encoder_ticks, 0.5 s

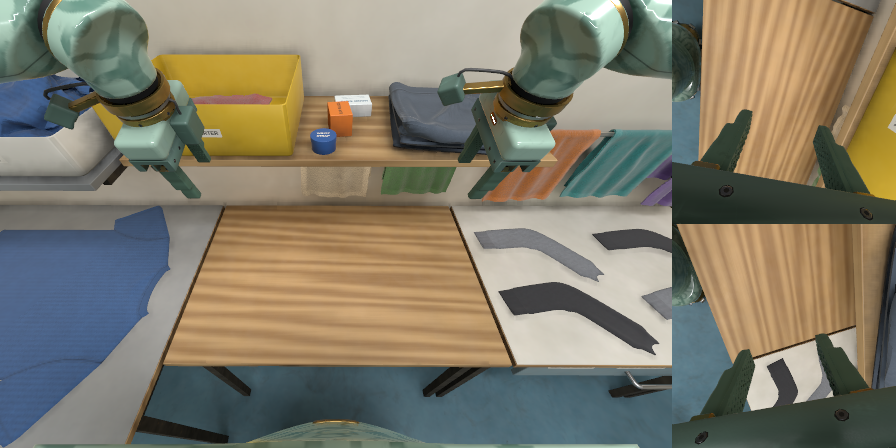R joints 117 50 -102 115 -116 100 -57, 444 -214 506, 26 1 -97, 97 1 26, 60. L joints 114 51 -98 115 -120 104 121, 446 220 505, 26 0 -97, 97 0 26, 60. Torso joints 476. Base. Head 0 48. Camera 107 0 762, 67 0 -74, 0 -100 0
3384,2616,892,3360,724,3190,1396,60,3346,2626,935,3356,688,3229,3428,60,476,0,0,2048,2048,2594

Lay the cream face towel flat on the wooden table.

3388,2624,910,3376,714,3207,1397,60,3340,2634,966,3372,669,3256,3426,60,432,0,0,2048,2048,2594
